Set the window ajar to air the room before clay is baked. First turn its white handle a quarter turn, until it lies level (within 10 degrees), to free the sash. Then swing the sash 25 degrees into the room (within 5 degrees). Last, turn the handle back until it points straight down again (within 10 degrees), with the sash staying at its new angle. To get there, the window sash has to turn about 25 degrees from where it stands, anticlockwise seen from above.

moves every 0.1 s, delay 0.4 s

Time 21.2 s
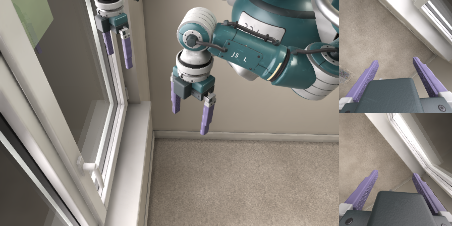C548 R462615407500600500431500572080e479575456 L510618352500600500431500572080e563572342

hold
R500502500 L500502500
R500506500e500506500 L500506500e500506500
R500511500e500512500 L500511500e500512500
R500516500e500516500 L500516500e500516500
R500521500e500519501 L500521500e500518500
R500525500e500522501 L500525500e501523499
R500521500e500520501 L500521500e500521500
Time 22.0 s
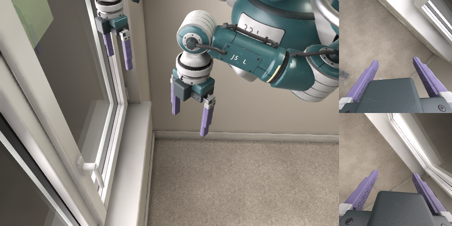C548 R462617407500600500431500572080e479576456 L510620352500600500431500572080e563574342

R500519500e500519500 L500519500e500520500
R500520500e500520500 L500520500e500520500
R500521500e500521500 L500521500e500521500
R500521500e500522500 L500521500e500521500
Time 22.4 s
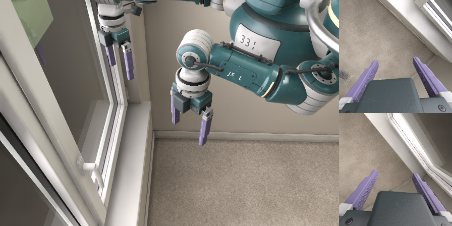C548 R462626407500600500431500572080e479584457 L510630352500600500431500572080e563582342

R500520500e500521500 L500521500e500521500
R500521500e500521500 L500521500e500521500
R500521500e500521500 L500521500e500521500
R500521500e500521500 L500521500e500521500
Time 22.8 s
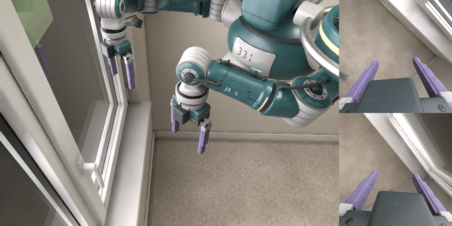C548 R462635407500600500431500572080e479593457 L510639352500600500431500572080e563591342

R500521500e500521500 L500521500e500521500
R500520500e500521500 L500520500e500520500
R500520500e500520500 L500520500e500520500
R500519500e500519500 L500518500e500519500
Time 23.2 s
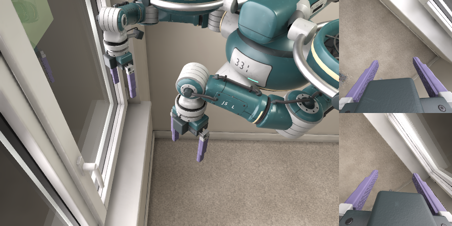C548 R462645407500600500431500572080e479603457 L510648352500600500431500572080e563600342

R500518500e500518500 L500518500e500518500
R500517500e500517500 L500517500e500517500
R500516500e500516500 L500516500e500517500
R500515500e500515500 L500515500e500515500
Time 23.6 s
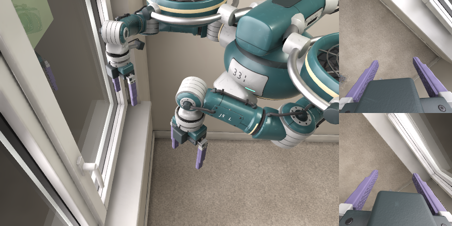C548 R462653407500600500431500572080e479612457 L510657352500600500431500572080e563609342

R500511500e500514499 L500511500e500513501
R500506500e500510499 L500506500e500508501
hold
hold
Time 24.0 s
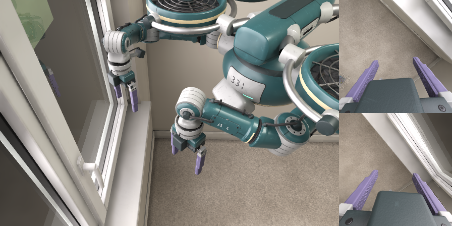C548 R462661407500600500431500572080e479619457 L510664352500600500431500572080e563617342

hold
hold
R501501498498497502500 L502502498
R502503495496493504460 L505504496
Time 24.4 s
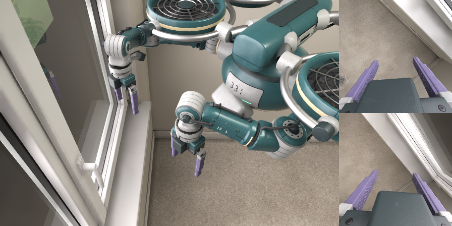C548 R462663407500600500431500572080e479623456 L510666352500600500431500572080e563620342

R500500500500500500500 L500500500
hold
hold
hold
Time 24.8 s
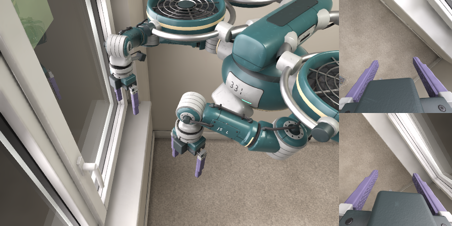C548 R462663407498600498429500570080e479623457 L511667352500600500431500572080e564621342

hold
hold
hold
hold
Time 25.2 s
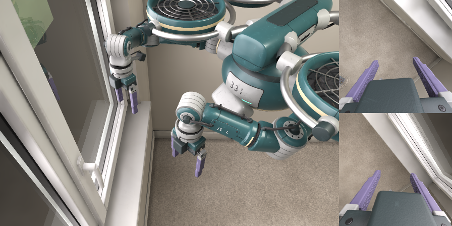C548 R462663407499600499430500571064e479623457 L511666352500600500431500572080e563621342

R500508498499499501500 L502502498
R500515496498497502500e500501507 L505504496e506499494
R500519492495493505500e500502511 L509506494e510498490
R500518487492490507500 L510507493e511501489
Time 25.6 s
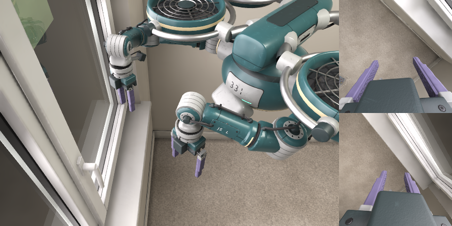C548 R462663407499600499430500571040e479623457 L511666352500600500431500572080e563621342

R502518482489488508500 L512509492
R503516478487487509500 L512509491
R504514476487487509500 L512509491
R504513475486487509500 L513509491
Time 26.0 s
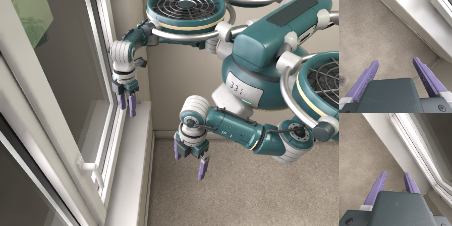C548 R462669404494600493425500566040e480624459 L513668350500600500431500572080e566620339

R504511473485488508500 L513509490
R504510472484489507500 L513509490
R503510471483491507500 L513509491
R503510470482493507500 L512509491
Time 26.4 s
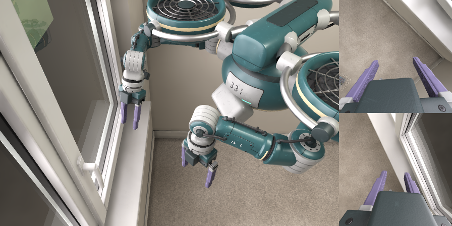C548 R464676395484595473413500550040e480629464 L519672346500600500431500572080e571623334

R503509469482494507500 L512509491
R502508469482496507500 L513509491
R501508468481499507500 L513509490
R499508469481502507500 L513509491
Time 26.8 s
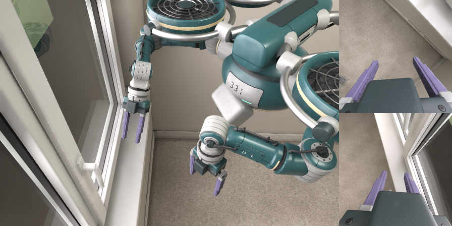C548 R465681382480583448407500536040e482633468 L524676342500600500431500572080e577626330

R497507471482506507500 L513509491
R495506474483509507500 L512509491
R493505476484512507500 L512509491
R491505479485515507500 L513509491
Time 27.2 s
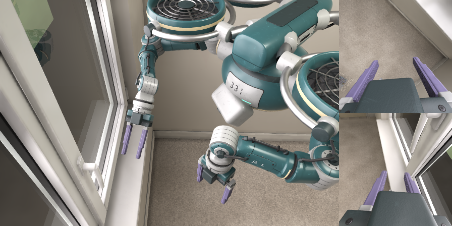C548 R466684368475564427405499532040e483640468 L530680338500600500431500572080e583628327

R489504484486518507500 L513509490
R487504488488520507500 L513509490
R486503491491521507500 L513509491
R486502494492522507500 L512509491
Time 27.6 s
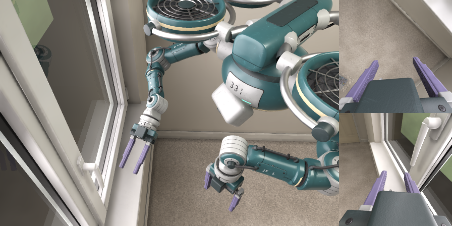C548 R464687357459541419410499545040e487655462 L535684334500600500431500572080e589630325

R487501497493523507500 L512509491
R488501499495523506500 L512509491e512500498
R489501500496522506500 L512508491
R490500501497520505500 L510507492
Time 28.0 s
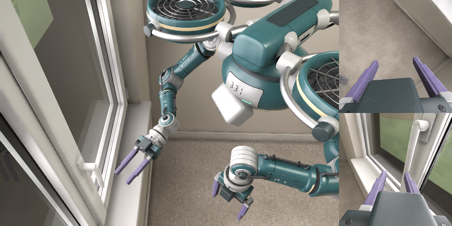C548 R459688352434523428426500568040e500671452 L541688330500600500431500572080e595632323

R493499501498515504500 L508506494
R495499501499511502500 L506504496
R497500501499506501500
hold
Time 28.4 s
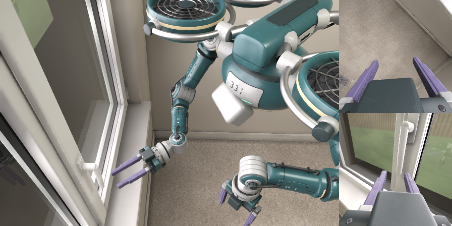C548 R454689351413511452451500587040e511676437 L546692326500600500431500572080e601633322

hold
hold
R490501497
R481502493
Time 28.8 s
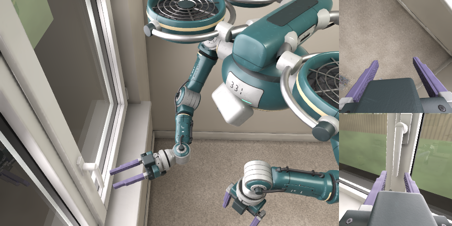C548 R452688351407507464464500593040e515674427 L548693325500600500431500572080e604633322

R476501490
R477502490500500500494
R481502492
R487502495
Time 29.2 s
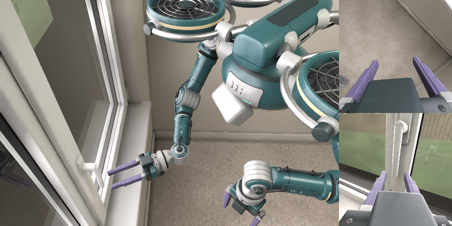C548 R449689350407507464464500593040e515673426 L548693325500600500431500572080e604633322

R493500497
R498500499
hold
R500501500501500500466
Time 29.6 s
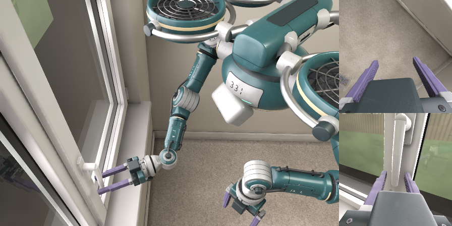C548 R441689347407507464464500593038e513666418 L548693325500600500431500572080e604633322

hold
hold
hold
hold
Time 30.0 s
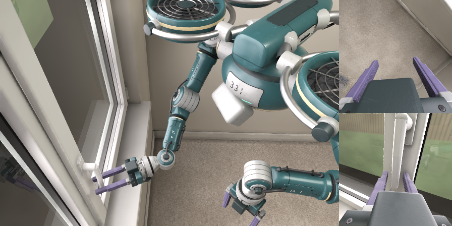C548 R439689346407507464464500593030e513664416 L548693325500600500431500572080e604633322

hold
R500500505505500499500
R501500511511500499500
R499499518518501500500
R500498524522501501500
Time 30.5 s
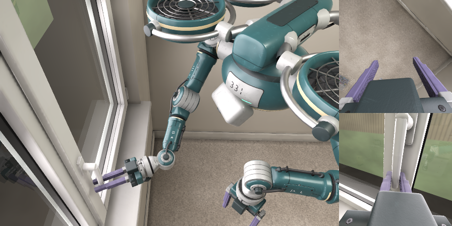C548 R439690346407507464464499593016e513664416 L548693325500600500431500572080e604633322

R500496525522501501500
R500494525522501501500
R500492525522501502500
R500491524522501502500
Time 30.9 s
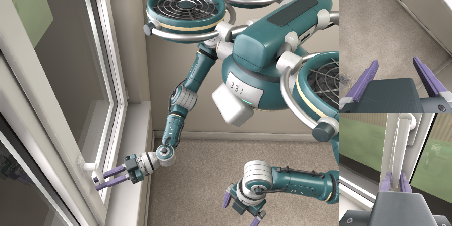C548 R440690349408515465462486592017e511667421 L548693324500600500431500572080e604633322

R500489524522502502500e490498510
R500487523522502502500
R500486522522501502500
R500484520522501501500
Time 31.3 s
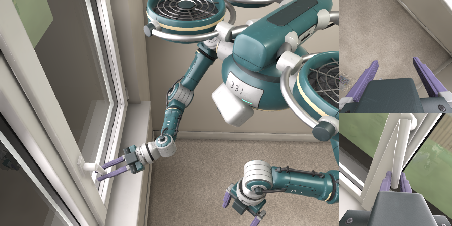C548 R440688356408526470461460583017e508670428 L548693324500600500431500572080e604633322

R500483519522501501500
R499481518522501502500
R499480516522501502500
R499478515522501502500
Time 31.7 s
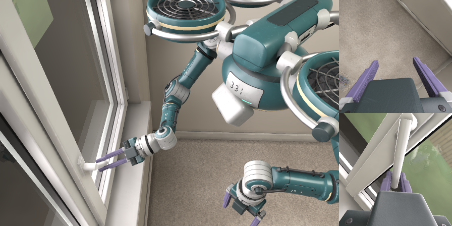C548 R440685363408534478461438568017e505669431 L548693324500600500431500572080e604633322

R499477513522500501500
R499476512522500501500
R499475510521500502500
R499474508520501502500
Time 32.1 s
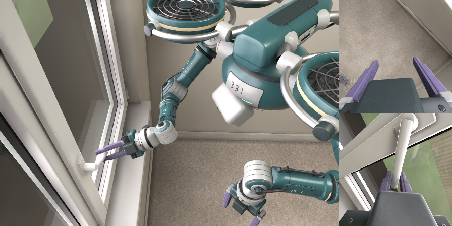C548 R440680368408539490461421547018e502666430 L549693325500600500431500572080e604633322

R499475506517501502500
R498476504513500502500
R499473502510500502500
R499475501507500502500
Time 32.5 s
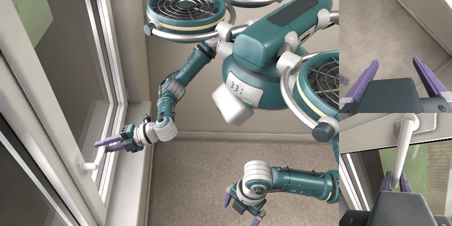C548 R441674372409541501460411521018e500662427 L549693325500600500431500572080e604633322

R499482499504499502500
hold
hold
hold
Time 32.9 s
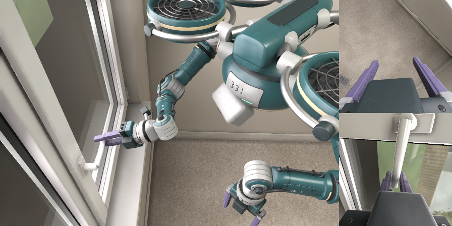C548 R441668374409541509459409506017e499657423 L549693325500600500431500572080e604633322

R500492498
R501495499
R502495499499499502500
hold
hold
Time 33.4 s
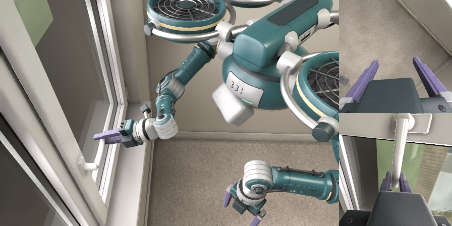C548 R441667374409541510459409503017e499656422 L549693325500600500431500572080e604633322

hold
hold
R499496499 L499498499
Re499497502 L499496499e500495500
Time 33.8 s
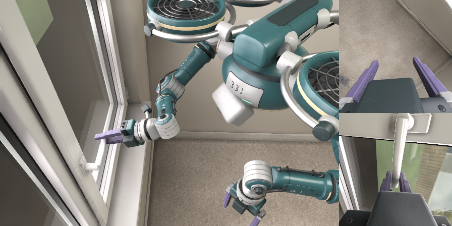C548 R442667374409540509460408504016e499657423 L549693325500600500431500572080e604633322

Re500495502 L498493499e500492500
R499496499500499501500e501494502 L499491500e500491500
Re502493502 L499489500e500489500
Re502491502 L499486499e500487500
R499497499e502489502 L498484499e500484500
Re503488502 L499483500e500483500
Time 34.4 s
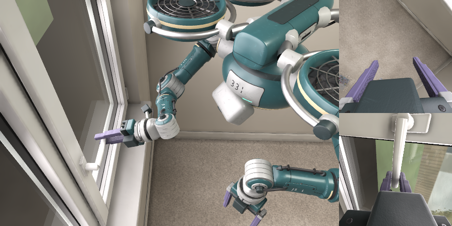C548 R442667374409540509460408504016e499656423 L549691325500600500431500572080e604632322

R500497499e504487502 L499481500e500481500
Re504486502 L499480500e500480500
Re504486501 L499479499e500479500
Re505486501 L499478499e500480500
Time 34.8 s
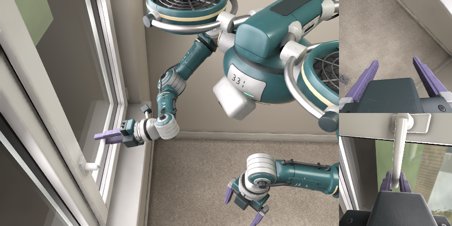C548 R442667374409539509461408504016e500652424 L549685325500600500431500572080e604626322

Re505485500 L499478500e500480500
Re505484499 L499478500e500479500
Re505483499 L499478500e500479500
Re505482498 L500478499e500479500
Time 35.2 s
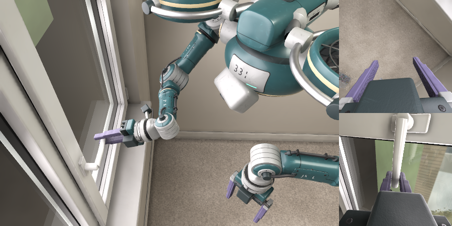C548 R441667374408539509461408504016e502646424 L549676325500600500431500572080e604617322

Re506482497 L500480500e500479500
Re506482496 L499481500e500480500
Re505483496 L499483500e500482500
R501496499e505485496 L499485499e500484500
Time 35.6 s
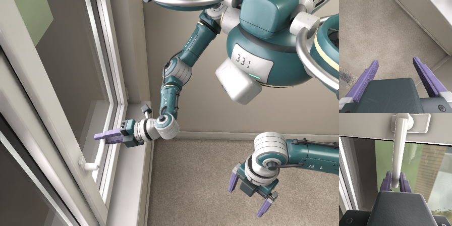C548 R441667374408539509461408504016e504639424 L549666325500600500431500572080e604608322

Re504487496 L499486499e500486500
Re503489497 L499488500e500489500
L500491500e500492500
L500494500e500494500
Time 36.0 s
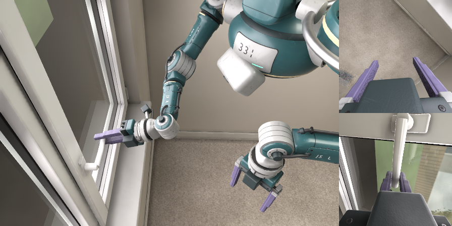C548 R441667374408539508461408504016e507632422 L549659325500600500431500572080e604599322

L499496499
hold
hold
hold
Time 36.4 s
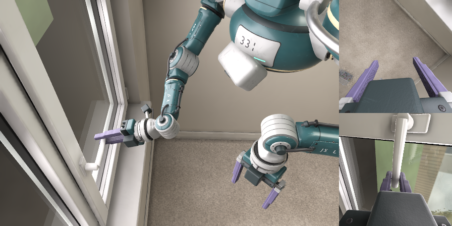C548 R442667374408539508461408504016e509627421 L549654325500600500431500572080e604594322

R506496500501499500500
R513496500501497500500
R523495501501495500500
R528495501501494500500
R533495503501493501500
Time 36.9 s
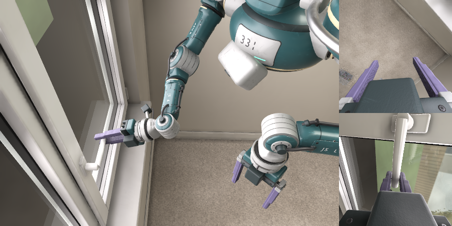C548 R442667374408539508461408504016e509626421 L549654325500600500431500572080e604594322

R536496504501493501500
R537496505500493501500
R536498506500492501500
R536498507500492501500
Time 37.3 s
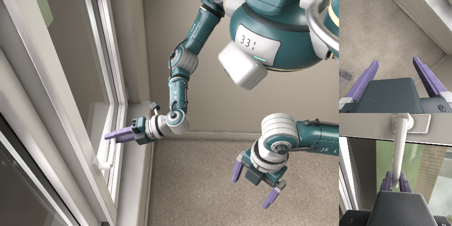C548 R451667375408540501460408501017e509631428 L549654325500600500431500572080e604594322

R536498509500492501500
R537498510500492501500
R536498511501492501500
R532498510501493500500e516509518
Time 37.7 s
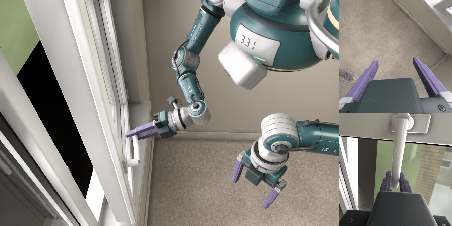C548 R468667377409540490461408496017e512637438 L548654325500600500431500572080e604594322

R527498510501494500500e521510519
R522498508500495500500e520508516
R517498506500496501500e516505513
R512498504e511503508
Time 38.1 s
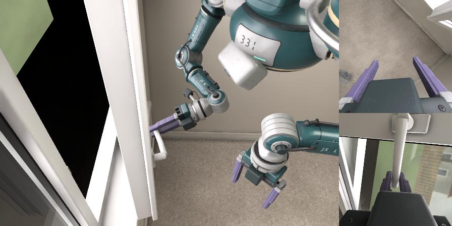C548 R484667382411539478462408491017e515641446 L548654325500600500431500572080e604594322

R508498502500499500500
R504498501500499500500
L500499500
hold
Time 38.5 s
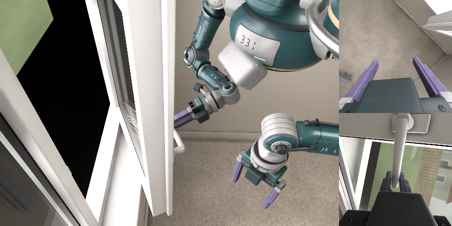C548 R494667386413539471463408488017e523644454 L548654325500600500431500572080e604594322

hold
R501503498496500498500
R501508497490500496500
R503515497485500493500
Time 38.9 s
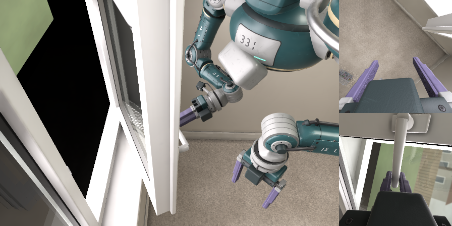C548 R496667387413539470463408488016e524644455 L548654325500600500431500572080e604594322

R505522496484500490500
R508526495483499489500
R508526494483499489500
R509526492483499488500
